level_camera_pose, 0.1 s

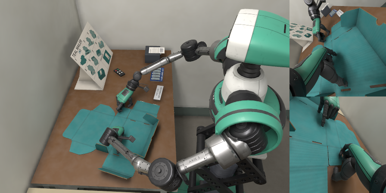R -139 1028 919, -7 99 -8, -73 -11 -67, 27, tips 16 18 107, 17 76 107, 6 44 74, -10 40 66, -22 39 60. L -146 1014 684, 0 100 2, -14 2 -99, 70, tips 15 12 123, 15 -101 125, 6 -44 75, -10 -40 66, -21 -39 60. Base. Camera 1028, -1 71 71, 100 2 0
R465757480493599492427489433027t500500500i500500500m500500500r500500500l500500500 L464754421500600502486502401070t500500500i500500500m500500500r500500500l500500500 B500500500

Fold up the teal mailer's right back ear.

R465757477493599492427489433028t501499500r500500499 L464756420500600501486501401055t499496501i500510502r500500499
